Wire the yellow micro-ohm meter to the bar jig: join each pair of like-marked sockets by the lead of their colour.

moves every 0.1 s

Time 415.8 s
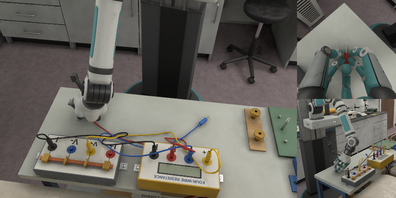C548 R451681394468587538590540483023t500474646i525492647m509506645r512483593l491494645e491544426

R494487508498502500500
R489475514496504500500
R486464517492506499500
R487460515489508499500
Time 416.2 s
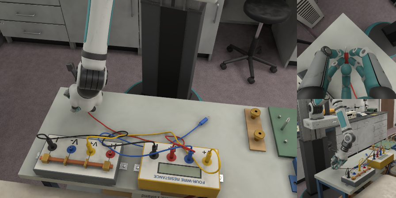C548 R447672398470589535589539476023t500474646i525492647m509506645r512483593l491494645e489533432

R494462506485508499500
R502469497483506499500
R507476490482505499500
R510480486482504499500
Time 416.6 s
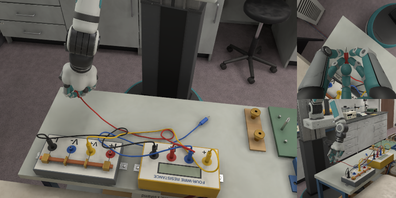C548 R447659397474595515586530460023t500474646i525492647m509506645r512483593l491494645e490517442

R512482484481504498500
R513484483481504498500
R513487482482505497500
R514489481482505497500
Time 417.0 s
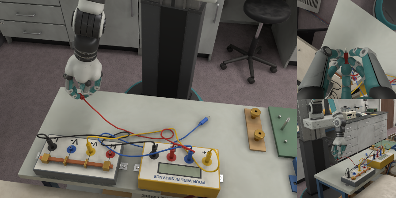C548 R452652388477597490584515448023t500474646i525492647m509506645r512483593l490495646e493509449

R515492480482505496500
R515494480482505495500
R512497484481504496500
R509499489481504496500
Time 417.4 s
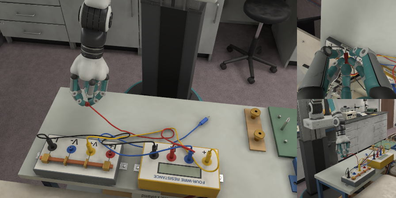C548 R458649379480592466580495441023t500474646i525492647m509506645r512483593l490495646e494506451

R510500488482504495500
R513500484483504494500
R515500480483504494500
R516498479483505494500
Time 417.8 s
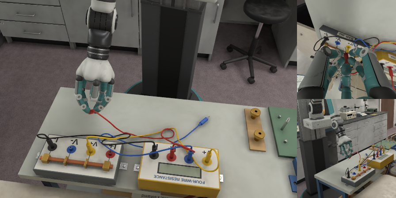C548 R464649371484582445575474440023t500474646i525492647m509506645r512483593l490495646e494508449

R516497479483505493500
R515497479483504493500
R514497479483503493500
R514498480483503493500
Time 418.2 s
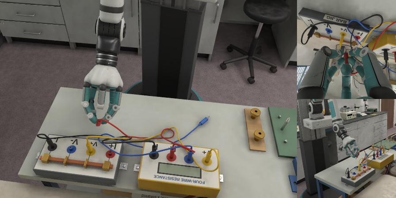C548 R470648361487567427568452444023t500474646i525492647m509506645r512483593l490495646e494512444

R513501482483504493500
R512506484483504493500
R508515489486503494500
R504523494490503494500
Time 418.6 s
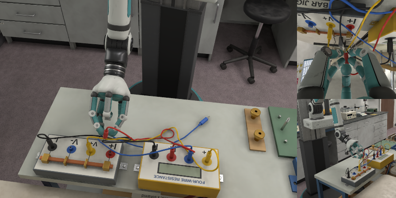C548 R475651353489550414559434454023t500474646i525492647m509506645r512483593l490495646e493522436

R501523498494503495500
R501518501497502497500
R500509502
R500502501499500500500
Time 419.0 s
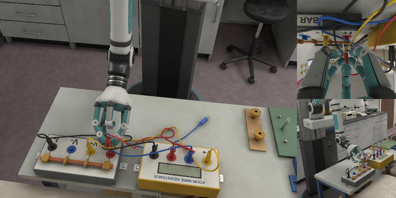C548 R476659352489546412555429456023t500474646i525492647m509506645r512483593l490495646e492531431

hold
hold
R499499501
hold
R499497502
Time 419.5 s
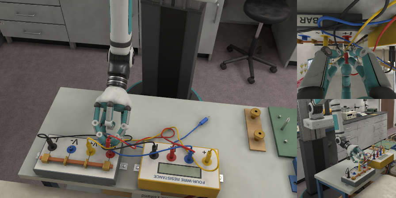C548 R476659352489545412555429456023t500474646i525492647m509506645r512483593l490495646e492531431

R497487503
R494475504
R496466501
R499466497
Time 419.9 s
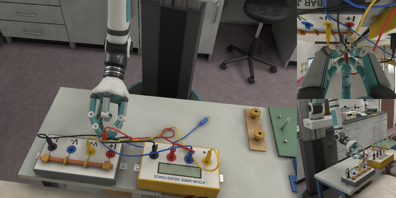C548 R474648353489545412555429456023t500474646i525492647m509506645r512483593l490495646e492524436

R503488492
R504513491
R503526497
R502526504
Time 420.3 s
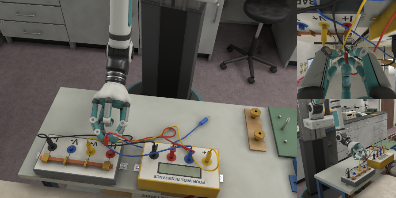C548 R476653350489546412555429456023t500474646i525492647m509506645r512483593l490495646e493526434

R502520508
R501514508
R500506505
R500502503
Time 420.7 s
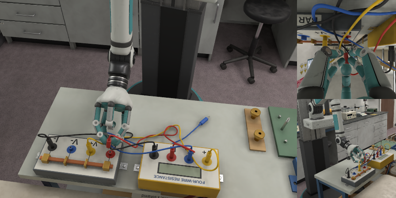C548 R476659352489545412555429456023t500474646i525492647m509506645r512483593l490495646e492531431

hold
hold
hold
hold
R499499501500500499500
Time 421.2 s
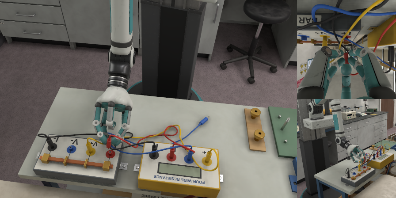C548 R476659352489545412555429456023t500474646i525492647m509506645r512483593l490495646e492531431

R497499500500500496500
R495500500500500494500
R495500500500500493500
R495501500499500492500
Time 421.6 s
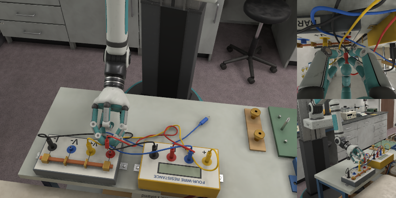C548 R475659352492546412548424456023t500474646i525492647m509506645r512483593l490495646e490532432

R496501500499500493500
R496502500500500494500
R498503500
R499505501
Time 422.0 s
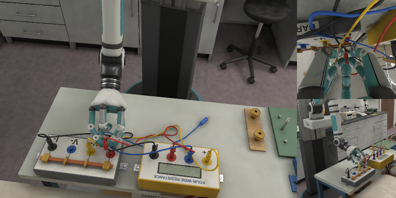C548 R474661351496546412543421456023t500474646i525492647m509506645r512483593l490495646e488533432

R500505502
R502504502
R503502503
R504500504
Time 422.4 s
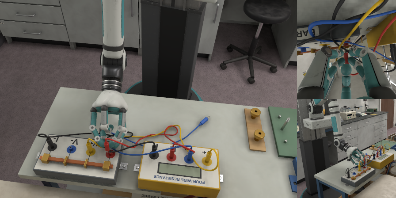C548 R475662352496546412543421456022t500474646i525492647m509506645r512483593l490495646e488535431

R504500503
R502502502
R500504502
R500504502
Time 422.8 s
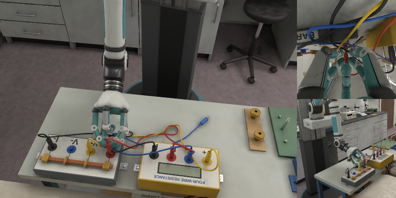C548 R475664353496546411543421456022t500474646i525492647m509506645r512483593l490495646e488535431

R500505502
R500506502
R500505502
R500505502
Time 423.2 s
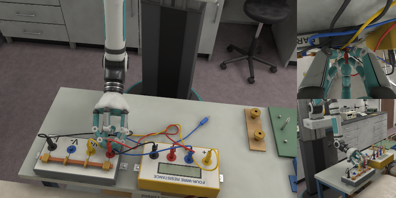C548 R476666353496546411543421457021t500476645i525492647m509506645r512483593l490496646e488537430

R500505502500500499500
R499505502
hold
R500504502
hold
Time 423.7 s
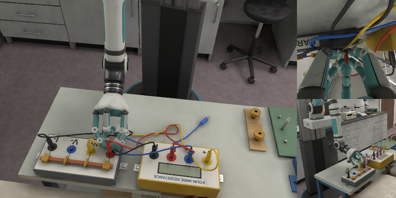C548 R476666353496546411543420457021t500477645i525492647m508508645r512483593l489497646e487539430

hold
Rm500502498l499500498
Rm506508500l491497500
hold
Rm507507500l491496500
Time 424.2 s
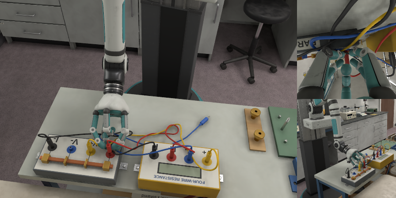C548 R475667353496546411543421457025t500479644i525492647m512514645r512483593l483495645e487539430

Rm504506501l494497501
Rm500502501l497499502
Rl499500502
Rm497499501
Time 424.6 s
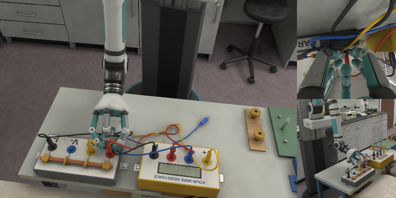C548 R475667353496546411543421457027t500478644i525492647m514517646r512483593l481494646e487539430

hold
hold
R501497501501500502500
R501493501501500504500
R501490500502500505500
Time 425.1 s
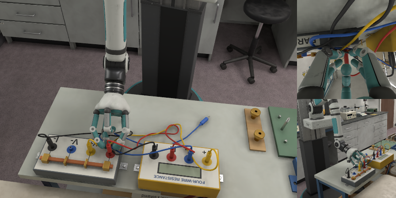C548 R476666353494547412545423456028t500476645i525492647m512517646r512483593l481494646e488537430

R500488499502500505500
R500489499502500505500
R500492499501500504500
R500495500
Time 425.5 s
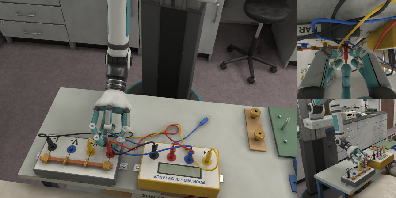C548 R476662352491549413551427453029t500474646i525492647m512517646r512483593l481494646e491533431

hold
hold
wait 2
R499498500
R499497500500501501500
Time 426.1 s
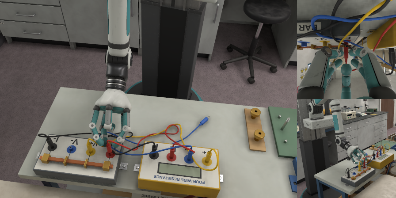C548 R476661352491549413551428453029t500474646i525492647m512517646r512483593l481494646e491532431

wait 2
R499499501
hold
Rm494492500l509503500
Rm490486492l517505492
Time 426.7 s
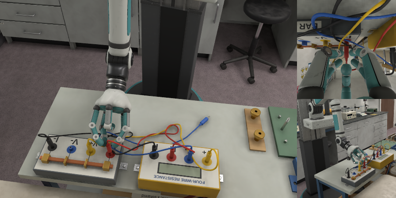C548 R476661352490549414551428453029t500474646i525492647m511516647r512483593l482494647e491532431

Rm489485490l518505490
Rm489484488l519506488
Rm489486487l517506487
Rm488486486l517507486
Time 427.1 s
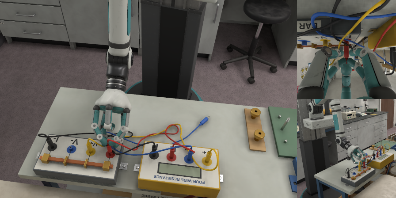C548 R476661352490549413551428453021t500474646i525492647m506506642r512483593l493496642e492532431

hold
Rm487488487l515508487
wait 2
R500503502
R500506503
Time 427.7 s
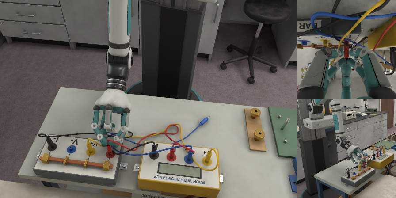C548 R476661352490549413551428453021t500474646i525492647m506506642r512483593l493496642e491532431

R500510504
R500514504
R500516504
R500517505
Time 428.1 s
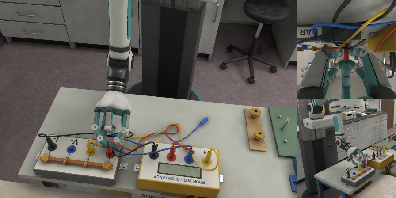C548 R476664352490548413551428454023t500474646i525492647m503511643r512483593l490501642e491535430

R501515505
R501513504
R501503501
R500494499
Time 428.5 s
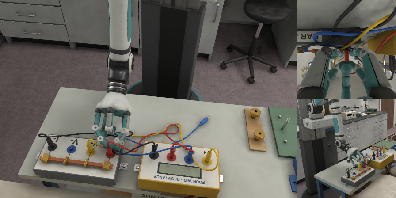C548 R476665353489548413551427454023t500475646i525492647m502512643r512483593l489503642e491536429

R500489498l519502487
R500488500m488486487l516507488
R500490501
hold
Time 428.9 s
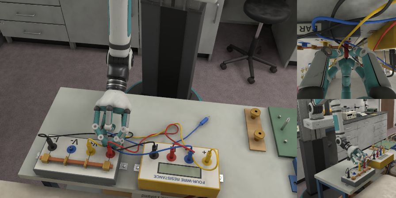C548 R476662352490549414551428453020t500474646i525492647m505504641r512483593l495497641e492532431

R499497500
hold
hold
hold
Rm506508501l491497501
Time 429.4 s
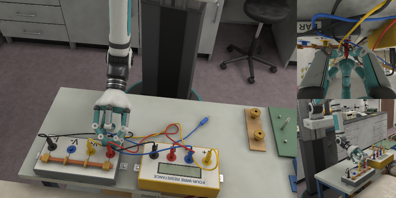C548 R476661352490549414551428453020t500474646i525492647m504505641r512483593l495499640e492532431

hold
Rm506508500l491497500
Rm506509505l489496505
Rm503505505l494497505
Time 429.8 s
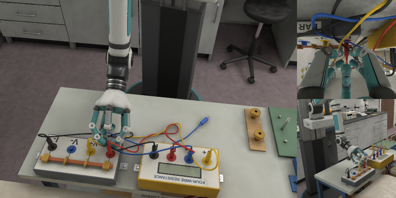C548 R476661352490549414551428453027t500474646i525492647m511514643r512483593l484495642e492532431

Rm501501504l497499505
Rm499499503l500500503
Rm499499501l501500501
hold
hold
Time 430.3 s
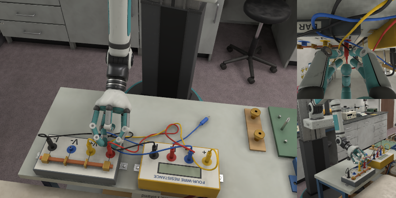C548 R476661352490549414551428453028t500474646i525492647m511515646r512483593l482494646e492532431

R501492513502501499500
R504484525505502498500
R512476532509503496500
R521473532513504495500
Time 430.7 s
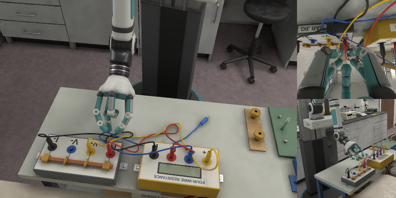C548 R479654362489558419546431444028t500474646i525492647m511515646r512483593l482494646e494522436

R531473526515505494500
R539476519516505493500
R544480515517504492500
R545484513517505491500
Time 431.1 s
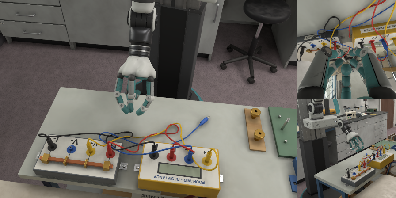C548 R496646370491576435535442427028t500474646i525492647m511515646r512483593l482494646e507505448

R545488513516505490500
R543492512515505490500
R532495508514505492500
R520498505514504495500
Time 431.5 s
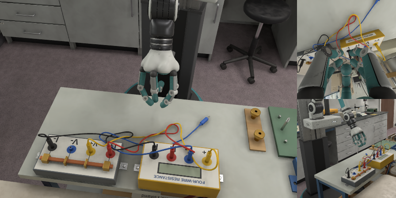C548 R511643375497588453522455413028t500474646i525492647m511515646r512483593l482494646e516499454

R520499505515503494500
R528500507515504492500
R534501509515505491500
R534504510515505491500
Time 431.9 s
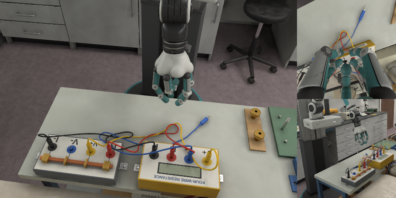C548 R524644378504596474512474404028t500474646i525492647m511515646r512483593l482494646e520500453

R533507509515505491500
R530510508516506491500
R528512508516506492500
R526513508516505492500
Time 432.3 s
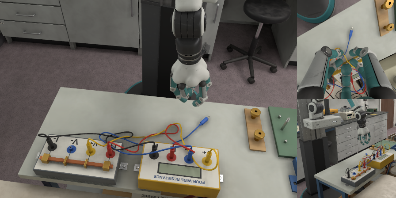C548 R537649382515599496502496400028t500474646i525492647m511515646r512483593l482494646e523505447

R525515507516504492500
R524517507516505492500
R521519506516505492500
R518521505516505493500
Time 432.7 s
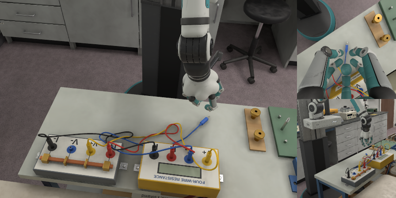C548 R547657385526595518496520402028t500474646i525492647m511515646r512483593l482494646e525515437

R513525504515505494500
R507528503513505495500
R502526502510505495500
R499521501507504496500
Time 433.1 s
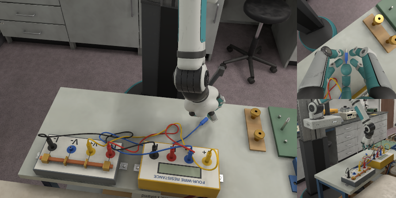C548 R551668386535588533491538408028t500474646i525492647m511515646r512483593l482494646e525530427

R498513501504502498500
R499505501
hold
hold
R500506501
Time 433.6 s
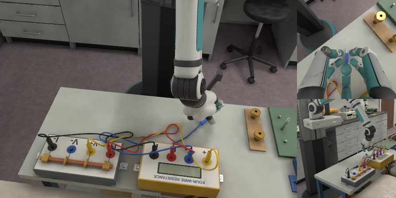C548 R550671386536587535491540409028t500474646i525492647m511515646r512483593l482494646e524534425

R500514501
R500518501
R500516502
R500513502
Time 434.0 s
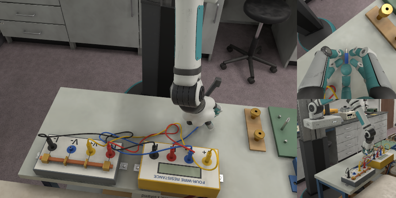C548 R551678386536587535491541409028t500474646i525492647m511515646r512483593l482494646e525540423

R500510502
R500505501
hold
Rm500501501l500501501
Rm500502502l499502502
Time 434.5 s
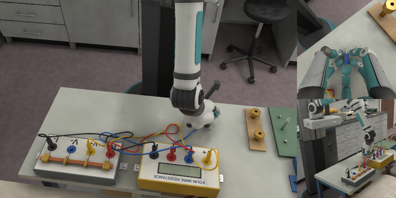C548 R551680386536587535491540409027t500474646i525492647m511514646r512483593l483494646e525542422

Rm493493500l509505500
Rm490489495l514507494
Rm491490494
Rm494495496l507505496
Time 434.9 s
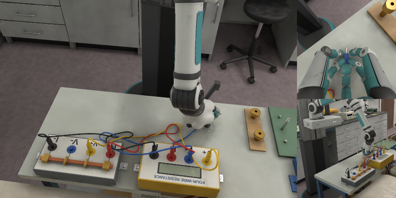C548 R551680386536587535491540409024t500474646i525492647m508509646r512483593l489496646e525542422

Rm493496496l506506496
hold
Rl506505496
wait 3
Rm488485488l519506487
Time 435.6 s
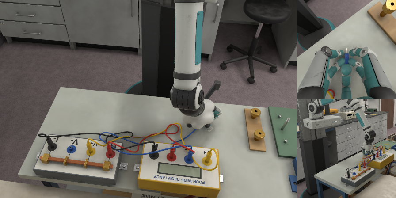C548 R551680386536587535491540409024t500474646i525492647m508510646r512483593l489496646e525542422

hold
hold
Rl515510489
Rm486489489
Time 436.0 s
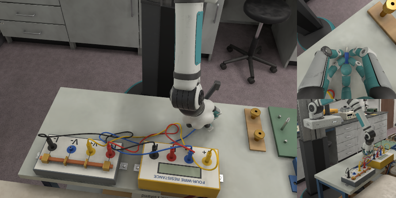C548 R551681386536587535491540409023t500474646i525492647m509507646r512483593l492494645e525542422

hold
hold
hold
hold
R499485501497499501500
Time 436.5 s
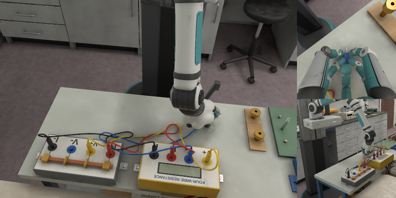C548 R551680386536587534491540409023t500474646i525492647m509507646r512483593l491494645e525542422

R499469501495497502500
R495457501491496503500
R488454500488495505500
R479459497486495507500
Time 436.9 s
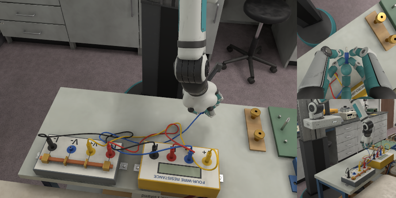C548 R547663385529593523495525403023t500474646i525492647m509507646r512483593l491494645e525525430

R471468494485496508500
R465475493484496508500
R462478492484496509500
R461480492484496509500
